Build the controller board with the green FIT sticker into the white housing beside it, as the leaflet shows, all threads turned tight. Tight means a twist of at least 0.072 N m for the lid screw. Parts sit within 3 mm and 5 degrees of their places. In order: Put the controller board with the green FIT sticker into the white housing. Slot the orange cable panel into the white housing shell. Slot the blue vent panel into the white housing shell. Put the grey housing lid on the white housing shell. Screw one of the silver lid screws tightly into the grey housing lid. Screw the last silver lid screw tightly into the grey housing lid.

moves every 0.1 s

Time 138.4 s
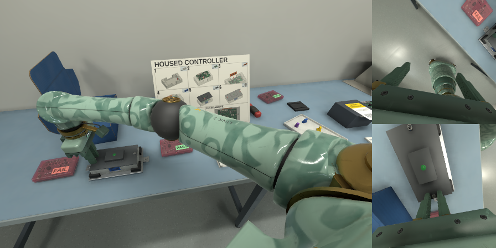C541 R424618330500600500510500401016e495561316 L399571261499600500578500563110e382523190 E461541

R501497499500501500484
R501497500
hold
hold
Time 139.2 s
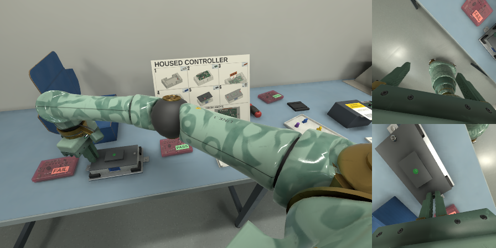C541 R424617330501600500473500404008e495559317 L399571261499600500578500563110e382523190 E461541

R501498500501558501500
R501498500501559501500
R500499500501558500500
R500499500500558500500e498492499
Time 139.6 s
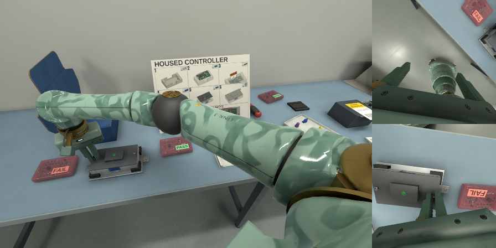C541 R424617330500600500408500460008e495558317 L399570261499600500578500563110e382523190 E461541

R500498499501559501500
R500498499501559501500
R500498499500558501500
R500498499500558501500
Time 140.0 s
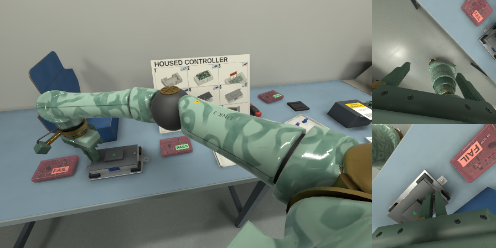C541 R424617330500600500411500547008e495555318 L399570260499600500578500563110e382523190 E461541

R499498500501558500500e498491498
R499498500501559500500
R499498500501559501500
R499498500501558502500
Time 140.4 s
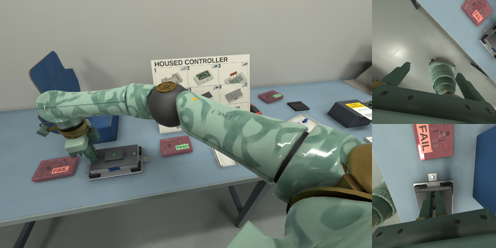C541 R424617330501600500481500598008e495552318 L399570260499600500578500563110e382523190 E461541

R499498500501558501500
R499498500501559501500e498490498
R498498500501559501500
R499497500501558501500
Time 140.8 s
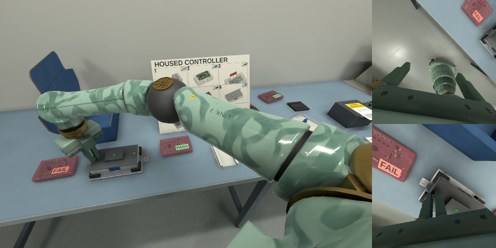C541 R424618330501600500564500577008e494550317 L399571261499600500578500563110e382523190 E461541

R499498501501558501500
R499498501501558501500e498490499
R499498501502558501500
R499497500502558501500
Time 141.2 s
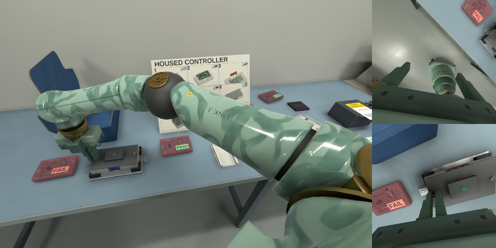C541 R424617330501600500600499499008e493546317 L399570260499600500578500563110e382523190 E461541

R499497500501559501500
R499497500501559502500
R499498500501554501500e499492497
R499498500501533501500
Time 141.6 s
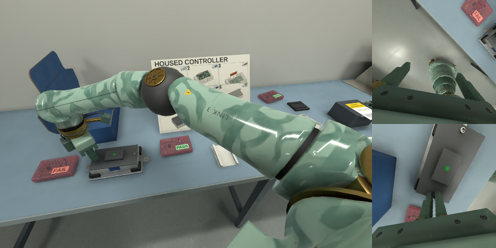C541 R424617330501600500563499423008e493544316 L399570260499600500578500563110e382523190 E461541

hold
hold
R499498500500500500500
hold
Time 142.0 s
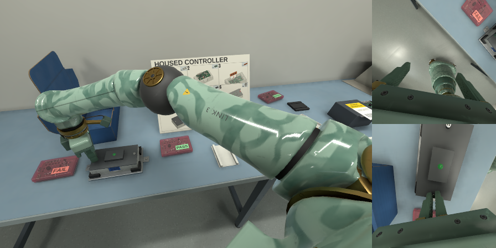C541 R424617330501600500555499416008e492543316 L399570261499600500578500563110e382523190 E461541

hold
R500498500501500501510
R500498500501500501508
R499498500500499500500
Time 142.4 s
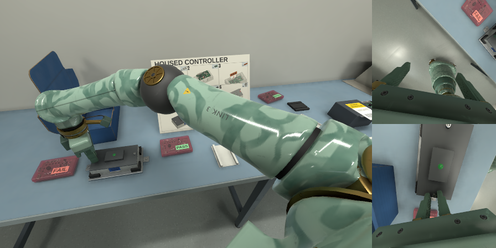C541 R424617330500600500554500416016e493543316 L399570261499600500578500563110e382523190 E461541

R500500500
R501500500500496500500
R501500500500475500500
R500500499500453500500
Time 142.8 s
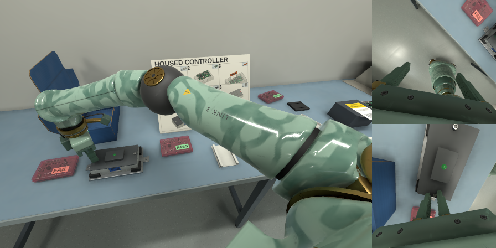C541 R424617330500600500568500427016e493544316 L399570261499600500578500563110e382523190 E461541

R501500499500444499500e501505502
R501499500500442499500
R500499499499442499500
R501500499499442499500
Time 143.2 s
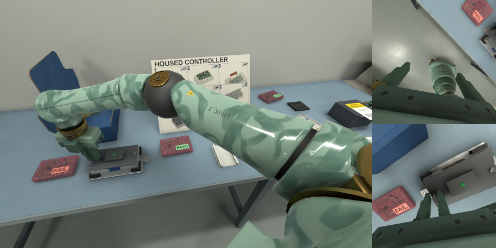C541 R424617330500600500600500505016e494547317 L399570260499600500578500563110e382523190 E461541

R501500500500442499500
R501500500500442500500e501503502
R500500500499442500500
R500499500499442499500
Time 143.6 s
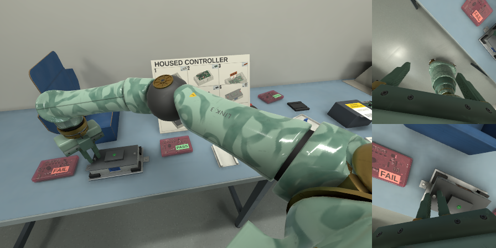C541 R424617330500600500560500580016e494549318 L399570261499600500578500563110e382523190 E461541

R501500499500441499500
R501500499500442500500
R500500500500442499500
R500499500500442499500e499504499
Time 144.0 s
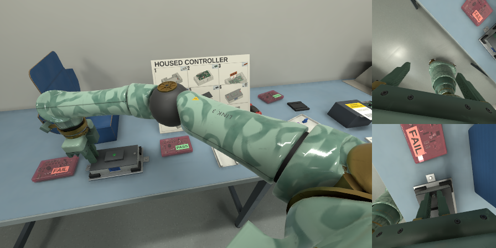C541 R424617330500600500474500597016e495553318 L399570261499600500578500563110e382523190 E461541

R500499499499443499500
R501499500499442500500
R501500499500442500500
R501500500500442500500
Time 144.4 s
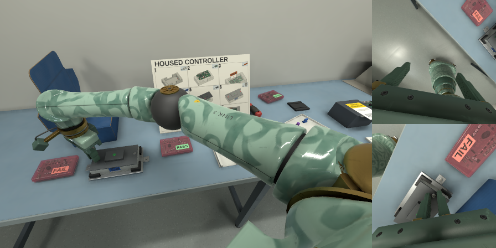C541 R424617330500600500409500541016e495555318 L399570260499600500578500562110e382523190 E461541

R500500500500442499500e499502498
R500500500500442499500
R500499499499442500500
R501500499499442499500
